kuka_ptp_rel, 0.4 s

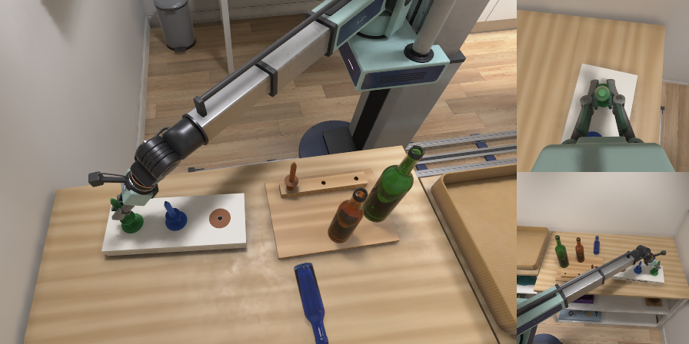R joints -37 88 199 196 -23 -53 -144, 876 543 126, 65 10 -76, 17 -99 1, 13. Torso joints 624. Camera 571 931 854, -7 -52 -85, -99 15 -1

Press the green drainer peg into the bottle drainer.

PTP_REL {A1 0.00, A2 -0.14, A3 -0.2, A4 -0.2, A5 -0.24, A6 0.49, A7 0.28}
GRIP(43.8)
